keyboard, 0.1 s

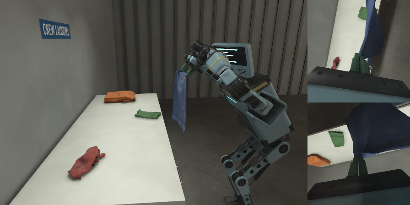R 209 233 1581, -58 82 -3, 4 -1 -100, 5. L 219 241 1368, -56 77 32, 82 58 4, 4. Base. Camera 1489, -1 29 96, 100 2 0

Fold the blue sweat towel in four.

R> x1 L> z2
